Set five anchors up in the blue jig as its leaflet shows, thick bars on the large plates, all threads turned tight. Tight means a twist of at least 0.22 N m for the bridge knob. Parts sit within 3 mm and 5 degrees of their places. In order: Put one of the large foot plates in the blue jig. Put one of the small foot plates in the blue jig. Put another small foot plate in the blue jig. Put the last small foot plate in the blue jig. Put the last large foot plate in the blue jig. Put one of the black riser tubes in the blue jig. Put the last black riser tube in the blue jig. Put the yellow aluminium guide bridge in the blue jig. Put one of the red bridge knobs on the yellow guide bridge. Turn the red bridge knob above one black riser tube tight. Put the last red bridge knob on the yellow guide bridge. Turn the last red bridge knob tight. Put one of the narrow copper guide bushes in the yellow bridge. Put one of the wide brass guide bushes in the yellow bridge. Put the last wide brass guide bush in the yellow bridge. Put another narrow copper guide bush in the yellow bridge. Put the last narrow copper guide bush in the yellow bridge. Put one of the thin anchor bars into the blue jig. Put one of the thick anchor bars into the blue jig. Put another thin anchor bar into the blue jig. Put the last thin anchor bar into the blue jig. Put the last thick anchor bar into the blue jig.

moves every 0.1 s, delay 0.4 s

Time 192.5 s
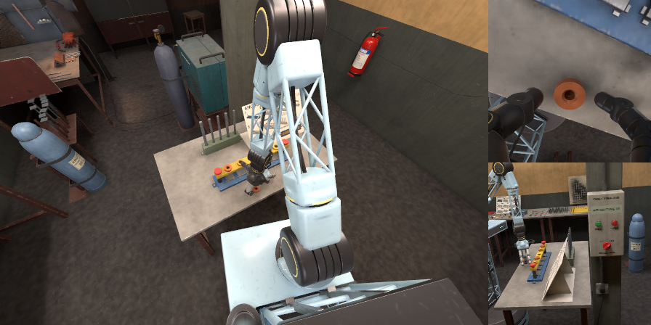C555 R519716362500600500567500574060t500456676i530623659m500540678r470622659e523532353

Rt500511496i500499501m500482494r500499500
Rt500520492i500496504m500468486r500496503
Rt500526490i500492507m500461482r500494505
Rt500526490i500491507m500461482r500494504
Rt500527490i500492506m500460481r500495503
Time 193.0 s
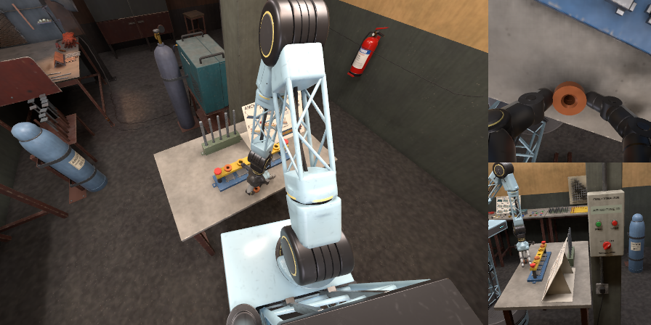C555 R519719362500600500567500574038t500468676i530623659m500529679r470622660e526534357

R500497500i500492506r500496503
R500487500i500492505r500492505
R500476501
R500469504i500498501r500496502e470474461
R500465507i500496502r500497502e472474458
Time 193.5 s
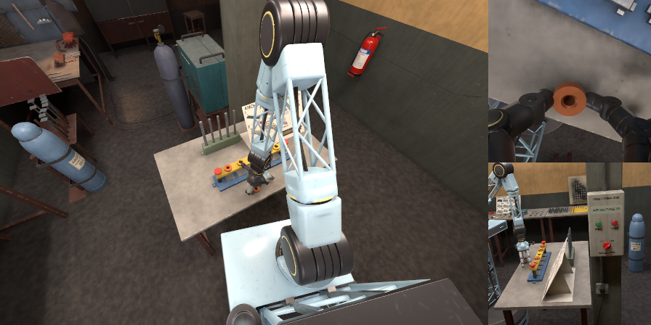C555 R519719362500600500567500574034t500470675i530614666m500527677r470611668e526535357

R500463511i500495503r500496502e478475458
R499459521499500499500e484477460
R498458532499498499500i500496502r500498501e487482465
R497466537500487499500r500498501e493489478
R497476536500474499500e501496492
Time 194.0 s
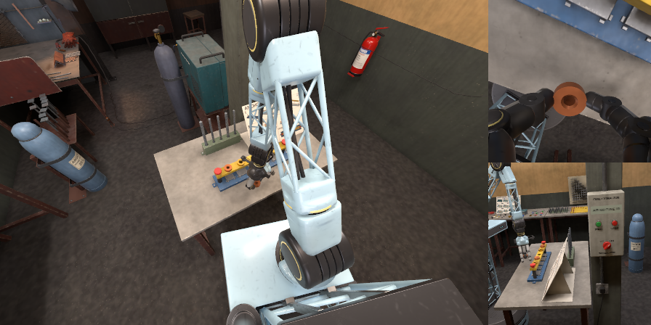C555 R519704364499600501567500574034t500470675i530605672m500527677r470604672e517524342

R497483533500465499500i500498501e509499501
R497486531500461500500e514500506
R498490530501459500500
R498494530501459500500
R498502528500462500500
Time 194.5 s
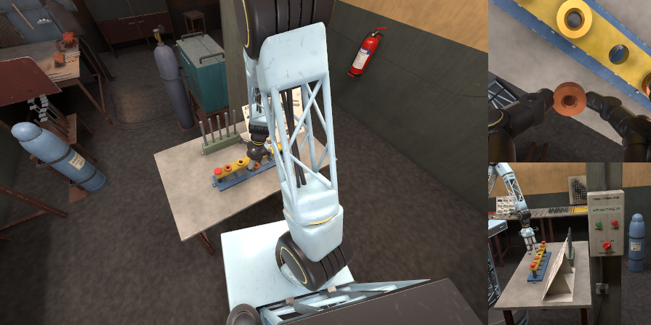C555 R518687380500600500551500586034t500470675i530600675m500527677r470600675e513515328

R498508525500466501500
R499513518500475501500
R499514510501485501500
R499509504501493500500
R500503501
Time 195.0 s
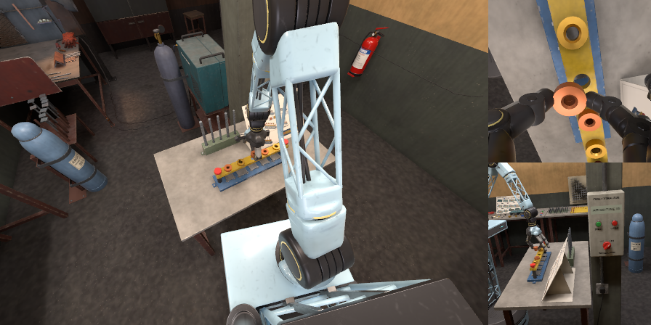C555 R516684397501600500472500596034t500470675i530598675m500527677r470599675e520517334

hold
hold
R499503499
R497507498
R497507499
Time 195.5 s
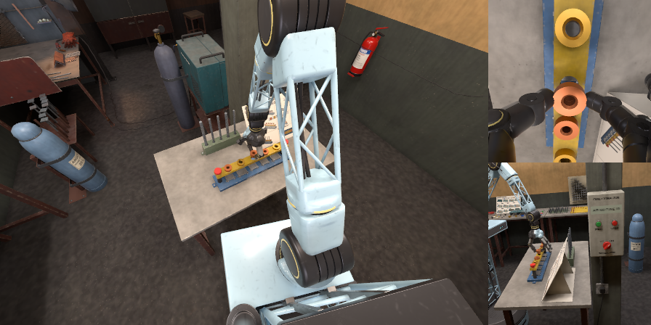C555 R516689401500600500453500588034t500470675i530598675m500527677r470599675e523521342

R499505500
R501505500
R501507500
R500509500
R499509500
